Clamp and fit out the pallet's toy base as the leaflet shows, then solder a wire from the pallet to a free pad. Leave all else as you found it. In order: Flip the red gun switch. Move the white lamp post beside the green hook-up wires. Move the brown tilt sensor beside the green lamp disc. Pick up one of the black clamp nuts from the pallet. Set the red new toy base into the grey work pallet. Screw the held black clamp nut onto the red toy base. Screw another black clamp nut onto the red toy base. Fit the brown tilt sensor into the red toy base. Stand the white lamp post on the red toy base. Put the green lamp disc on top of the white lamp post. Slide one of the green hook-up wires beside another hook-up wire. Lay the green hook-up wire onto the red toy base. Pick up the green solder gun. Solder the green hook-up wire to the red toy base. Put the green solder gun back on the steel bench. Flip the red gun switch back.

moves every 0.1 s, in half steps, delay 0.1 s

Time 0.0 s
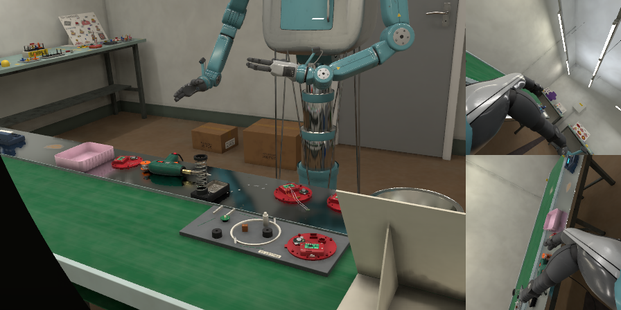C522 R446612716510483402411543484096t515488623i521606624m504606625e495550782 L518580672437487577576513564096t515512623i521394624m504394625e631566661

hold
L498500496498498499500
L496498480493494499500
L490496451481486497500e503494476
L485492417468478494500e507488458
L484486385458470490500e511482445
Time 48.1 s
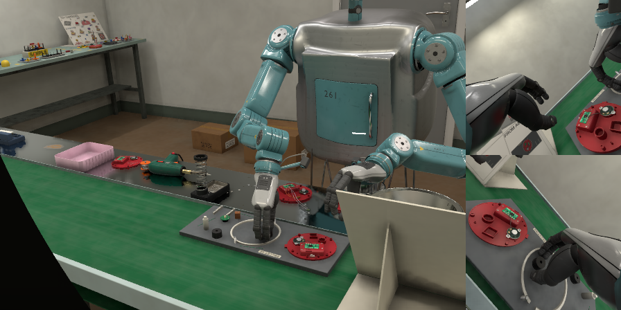C522 R510654506500600500464500407037t515521624i523573625m506573625e503616599 L548631483454577456555564553037t515479624i524427625m506427625e655625530

Rt500505500i500495500m500495500
Rm500495500
Ri500495500m500495500
Rt500504500i500495500m500495500
Rt500504500i500495500m500495500
Rt500504500i500494500m500495500
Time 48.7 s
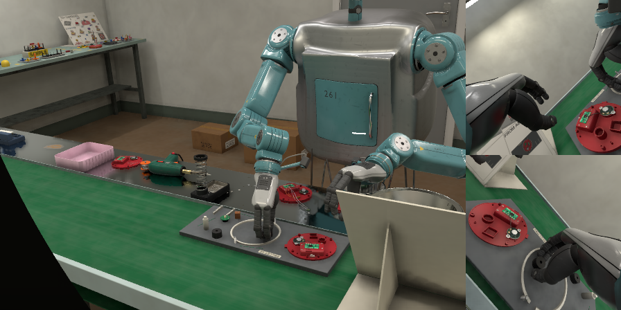C522 R510654506500600500464500407027t515525624i524568626m506566625e503616599 L548631483454577456555564553037t515479624i524427625m506427625e655625530

R499498502t500504500i500493499m500495500
R492480506500500500500t500504500i500493499m500495500
R481460513497500500500t500499500i500493500m500500499
R458456527495500503500t500507498i499497499m500497498
R436460540492500503500t501516496i499494498m499494497
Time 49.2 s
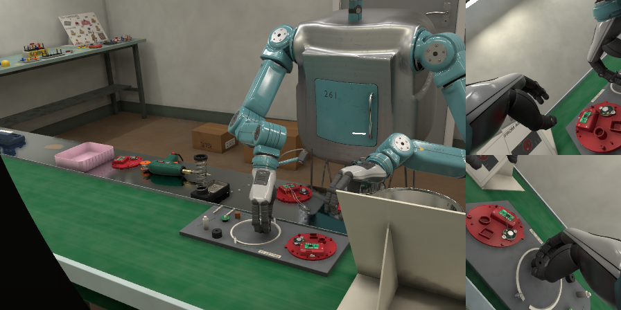C522 R508650507500600499464499407019t515528625i524562626m507561626e501616600 L548631483454577456555564553037t515479624i524427625m506427625e655625530

R424462547492500503500t502522493i498493497m499491497
R424462547490500505500i498491497e447492560
R425464546489500504500i498489496m500490496e450488560
R429466544490500502500
R436470540492500503500
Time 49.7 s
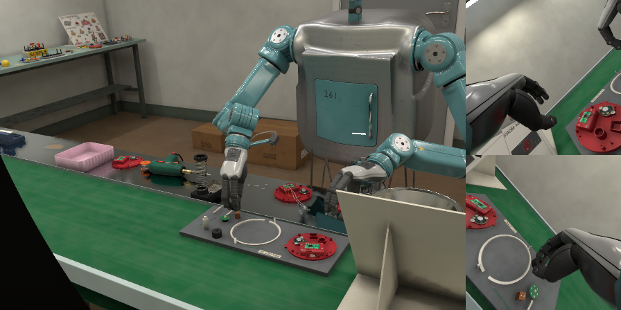C522 R489639518496599490464489407015t515531624i524562626m506560625e488615615 L548631483454577456555564553037t515479624i524427625m506427625e655625530

R446474535495500503500
R458480527496500502500
R471486517496500502500
R484492510
R495498503
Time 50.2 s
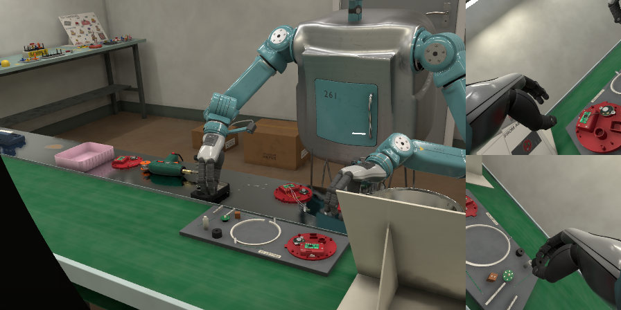C522 R476633526494598484464483408015t515530624i524562625m507560625e481612626 L548631483454577456555564553037t515479624i524427625m506427625e655625530

hold
hold
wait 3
L493506499504514490500t500506500i500494500m500494500
L486510495506528478500t500511500i500489500m500489500
L480516493509538468500
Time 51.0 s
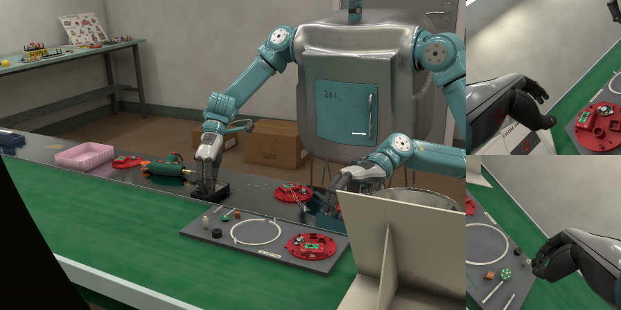C522 R475632527494598484464483408015t515530624i524562625m507560625e481612626 L548631483454579458559562552039t515480624i524426626m506425625e655623527

L477518493513544464500t500507500
L478518491515548462500
L478518491515548462500
L478520491514546459500
L475518492513546461500
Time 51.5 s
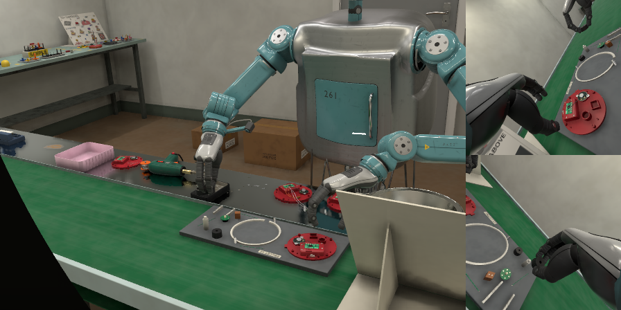C522 R475632527493598484464483408015t515530624i524562625m507560625e481612626 L542637482471594482591533527059t515491624i524416625m506416625e650603504

L476514494513542467500
L479512497512536471500
Rt503519494 L484512500509528478500
L489508501506520484500
L494504500504512493500
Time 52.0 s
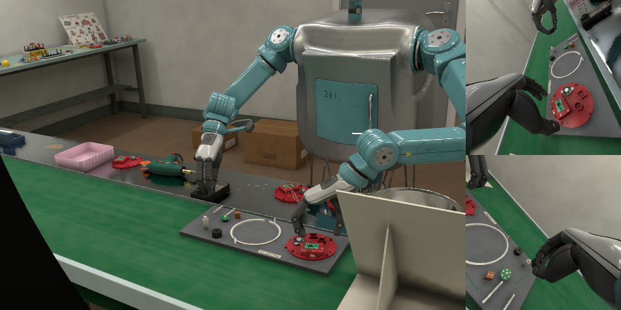C522 R475632527494598484464483408015t515530624i524562625m507560625e481612626 L538642481496600498600503494060t515491624i524416625m506416625e633594495

hold
L500500500500500500500
hold
hold
hold
hold
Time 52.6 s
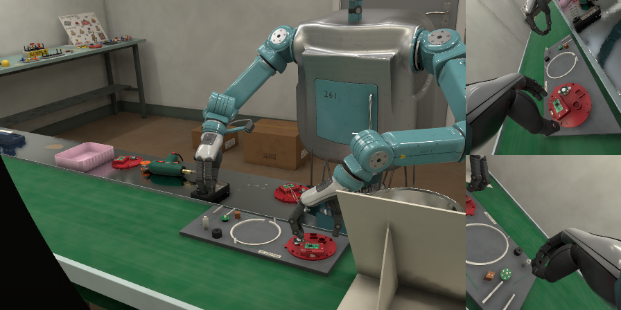C522 R475632527494598484464483408015t516530624i524562625m507559625e481612626 L537642481500600500599500489060t515491624i524416625m506416625e630593495

hold
L499502502
L493518508
L487536512
L488542511
L492538509
L496530505
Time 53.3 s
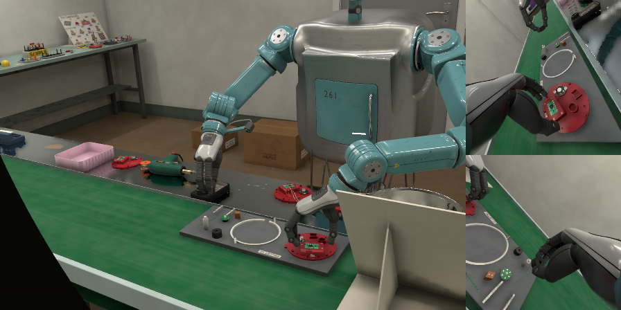C522 R475632527494598484464483408015t516530624i524562625m507559625e481612626 L535649483500600500599500489060t515491624i524416625m506416625e628596497

L499522502
L500512500
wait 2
Lt500496500i500503500m500503500
Lt500493500i500505500m500505500
Lm500505500
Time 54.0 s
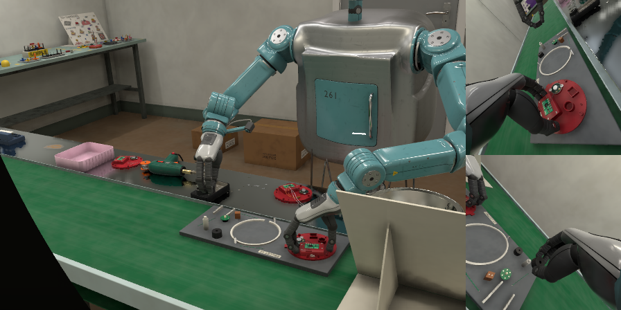C522 R475632527494598484464483408015t516530624i524562625m507559625e481612626 L534653484500600500599500489059t515490624i524416625m506416625e627598498

Lt500495500i500505500m500505500
Lt500501500i500501500m500501500
Lt500493499i500503499m500503499
Lt501485498i499506499m500506498
Lt501479497i499509499m500509498
hold
Lt501480496i499511499m500510498
hold
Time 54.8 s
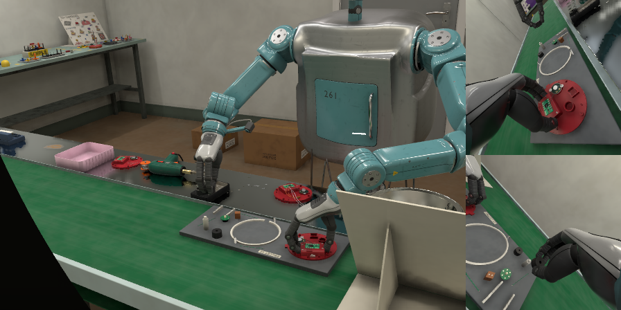C522 R475632527494598484464483408015t516530624i524562625m507559625e481612626 L535653484500600500599500489047t515484624i524421625m507421625e627598498

hold
L500472500
L500440500
L500416500500502500500
L500410500500506500500
L496426502500526500500
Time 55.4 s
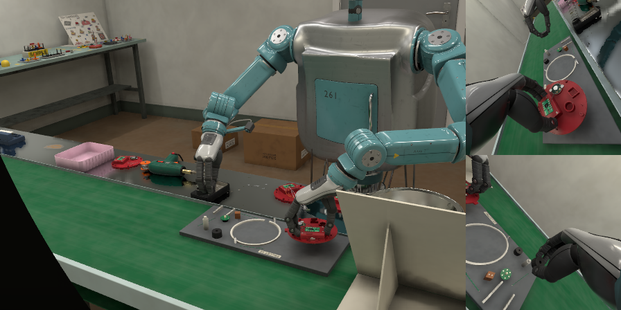C522 R475632527494598484464483408015t516530624i524562625m507559625e481612626 L535640484500600500599500488047t515484624i524421625m507421625e628594496

L492454506501546498500
L489478506501556498500
Rt502519494i498490497m499490495 L489492506500558500500
L489500506500560500500
L490502505500560500500
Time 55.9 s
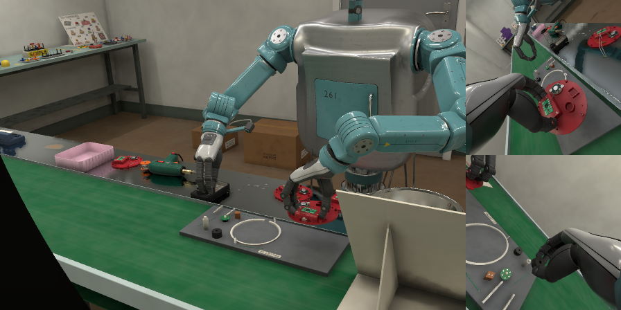C522 R475632527494598484464483408015t516530624i524562626m506559625e481612626 L532631485500600500585500447047t515484624i524421625m507421625e619589494

L490500505500558500500
L492506506498556499500
L492536506498548499500
L492566503500534500500
L496578502500518500500
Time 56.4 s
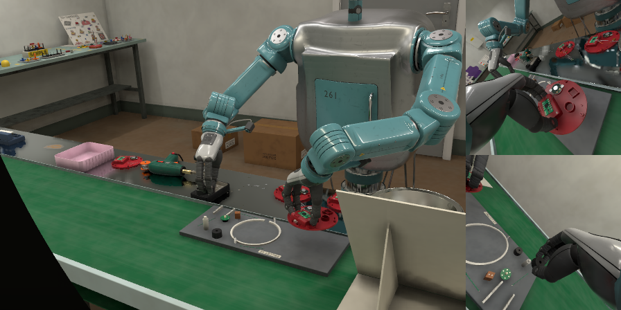C522 R475632527494598484464483408015t516530624i524562626m506559625e481612626 L530636487500600500549500413047t515484624i524421625m507421625e600585498

L500572500
L501558498
L500542500
L500528500
L500516500
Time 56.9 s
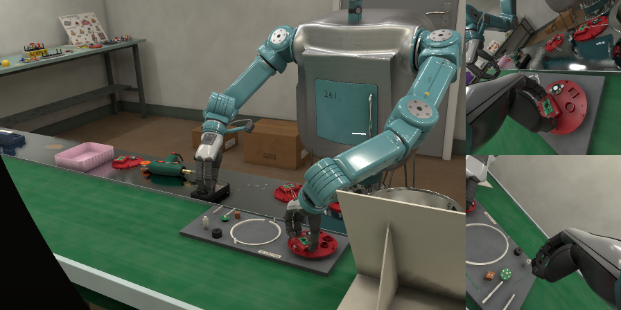C522 R475632527494598484464483408015t516530624i524562626m506559625e481612626 L530652487500600500545500411047t515484624i524421625m507421625e592589504

hold
hold
hold
Rt501519494
hold
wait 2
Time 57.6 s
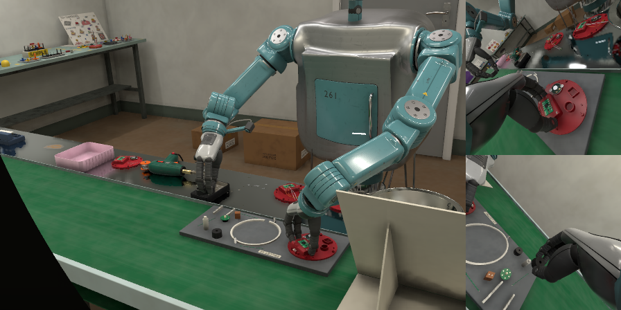C522 R475632527494598484464483408015t515530624i524562626m506559625e481612626 L530653487500600500545500411047t515484624i524421625m507421625e591590505

Lt501490499i500505500m499505500
Lt499500500i500501500m500501500
Lt500501500i500499500m500499500
Lt500501500i500498500m500498500
Lt500501500i500498500m500498500
Lt500502500i500497500m500497500
Lt500503500m500497500
Lt500503500
Lm500499500
Lm500501500
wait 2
L500488500500496500500m500499500
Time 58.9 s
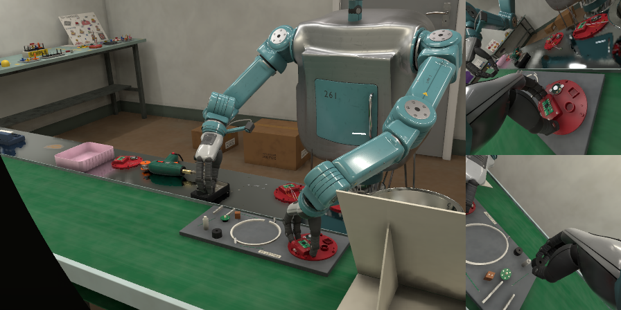C522 R475632527494598484464483408015t515530624i524562626m506559625e481612626 L530653487500600500545500411057t515489624i524417626m506417625e591589505

L500466500500488500500m500499500
L500462500500474500500e560504468
L502476501500454500500e579514468
L502492504500442500500e585522476
L503496505502438501500
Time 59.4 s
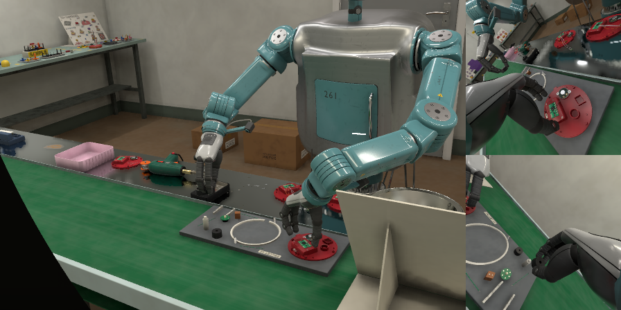C522 R475632527494598484464483408015t515530624i524562626m506559625e481612626 L530647487501600499562499421058t515490624i524417626m506416625e603591499

L503496505502436501500
L503496503502436501500
L502496504502438501500
Rt500519494 L502498504502438501500
L502496504500436500500
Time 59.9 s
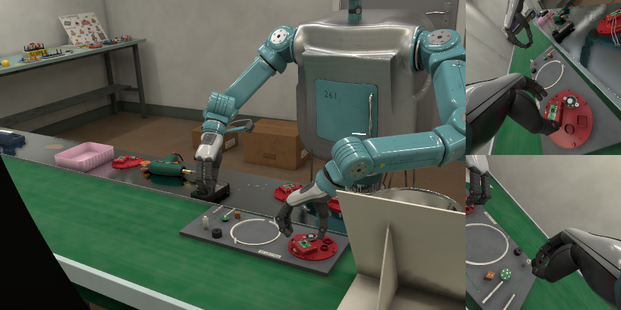C522 R475632527494598484464483408015t515530624i524562626m506559625e481612626 L531646488500600500595499468058t515490624i524417626m506416625e621595497

L503496503500436500500
L502496504500436500500
L502498504502436501500
L500496503500436500500
L500498503500438500500
